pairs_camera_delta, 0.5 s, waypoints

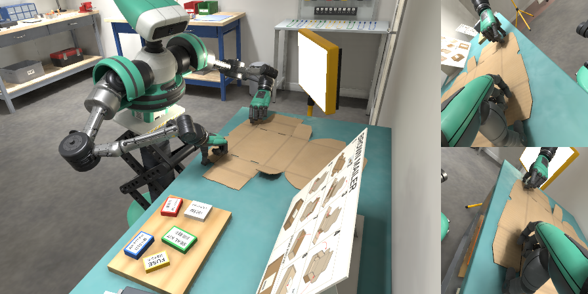R -22 43 1107, 13 81 57, 64 -51 57, 29, tips 16 16 107, 16 78 108, 6 44 74, -10 40 66, -21 39 60. L 152 -108 1335, 1 90 44, 43 -40 81, 29, tips 16 -16 107, 16 -77 107, 6 -44 75, -10 -40 66, -21 -39 59. Base. Camera 616, -5 -85 -53

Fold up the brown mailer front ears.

R: position x=+3 y=+0 z=+3 rotation rx=+0.6 ry=+0.4 rz=+0.3 grip=+1 thumb thumb_x=+0 thumb_y=-1 thumb_z=+0 index index_x=+0 index_y=+0 index_z=+0 middle middle_x=+0 middle_y=+0 middle_z=+0 ring ring_x=+0 ring_y=+1 ring_z=+0 little little_x=+0 little_y=+0 little_z=+0 | L: position x=-3 y=+4 z=-2 rotation rx=-0.2 ry=-0.3 rz=+0.2 grip=+1 thumb thumb_x=+1 thumb_y=+1 thumb_z=+0 index index_x=+0 index_y=+0 index_z=+0 middle middle_x=+0 middle_y=+0 middle_z=+0 ring ring_x=+0 ring_y=+0 ring_z=+0 little little_x=+0 little_y=+0 little_z=+0 | base forward=+0 left=+1 turn_left=+0.0
